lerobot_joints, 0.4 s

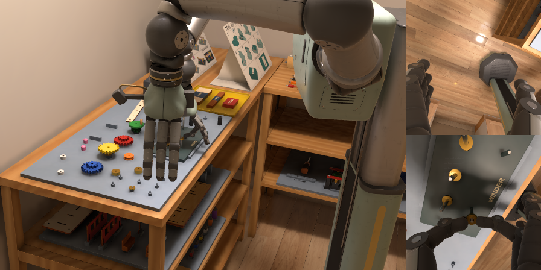R joints 100 43 -125 116 -62 -4 -29, 430 -226 60, -3 0 -100, -99 -15 3, 10, tips 0 -17 129, 23 80 145, 0 11 131, -23 77 145. L joints 151 59 -141 113 -84 27 -138, 447 392 327, 0 0 -100, 0 -100 0, 126, tips 0 76 145, 23 -74 147, 0 -74 147, -23 -74 147. Torso joints 786. Base. Camera 387 1302 806, -1 -90 -43, -100 -1 6
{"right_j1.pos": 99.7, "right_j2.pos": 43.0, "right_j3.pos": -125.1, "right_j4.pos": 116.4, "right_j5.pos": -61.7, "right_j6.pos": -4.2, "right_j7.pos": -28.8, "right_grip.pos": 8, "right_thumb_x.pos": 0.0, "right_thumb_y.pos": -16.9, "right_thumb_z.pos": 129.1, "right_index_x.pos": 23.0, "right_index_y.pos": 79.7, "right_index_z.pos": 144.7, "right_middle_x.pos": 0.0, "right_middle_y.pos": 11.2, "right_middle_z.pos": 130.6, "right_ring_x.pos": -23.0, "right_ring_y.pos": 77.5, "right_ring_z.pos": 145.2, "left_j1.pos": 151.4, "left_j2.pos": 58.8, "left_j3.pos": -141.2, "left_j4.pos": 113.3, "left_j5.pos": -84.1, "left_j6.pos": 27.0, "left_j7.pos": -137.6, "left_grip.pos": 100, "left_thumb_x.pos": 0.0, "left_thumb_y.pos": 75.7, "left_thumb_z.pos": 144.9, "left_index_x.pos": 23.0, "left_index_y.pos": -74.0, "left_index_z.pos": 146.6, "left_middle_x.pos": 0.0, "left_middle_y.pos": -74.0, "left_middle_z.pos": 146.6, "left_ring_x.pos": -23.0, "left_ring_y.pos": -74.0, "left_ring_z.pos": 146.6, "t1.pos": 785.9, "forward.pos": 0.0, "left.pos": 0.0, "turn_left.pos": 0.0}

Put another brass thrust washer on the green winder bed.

{"right_j1.pos": 98.2, "right_j2.pos": 42.6, "right_j3.pos": -125.4, "right_j4.pos": 115.3, "right_j5.pos": -60.8, "right_j6.pos": -5.1, "right_j7.pos": -29.4, "right_grip.pos": 0, "right_thumb_x.pos": 0.0, "right_thumb_y.pos": -11.1, "right_thumb_z.pos": 126.8, "right_index_x.pos": 23.0, "right_index_y.pos": 79.3, "right_index_z.pos": 144.9, "right_middle_x.pos": 0.0, "right_middle_y.pos": 2.2, "right_middle_z.pos": 125.7, "right_ring_x.pos": -23.0, "right_ring_y.pos": 77.4, "right_ring_z.pos": 145.3, "left_j1.pos": 151.3, "left_j2.pos": 58.8, "left_j3.pos": -141.2, "left_j4.pos": 113.2, "left_j5.pos": -84.1, "left_j6.pos": 27.0, "left_j7.pos": -137.6, "left_grip.pos": 100, "left_thumb_x.pos": 0.0, "left_thumb_y.pos": 75.7, "left_thumb_z.pos": 144.9, "left_index_x.pos": 23.0, "left_index_y.pos": -74.0, "left_index_z.pos": 146.6, "left_middle_x.pos": 0.0, "left_middle_y.pos": -74.0, "left_middle_z.pos": 146.6, "left_ring_x.pos": -23.0, "left_ring_y.pos": -74.0, "left_ring_z.pos": 146.6, "t1.pos": 785.9, "forward.pos": 0.1, "left.pos": -0.2, "turn_left.pos": 0.0}
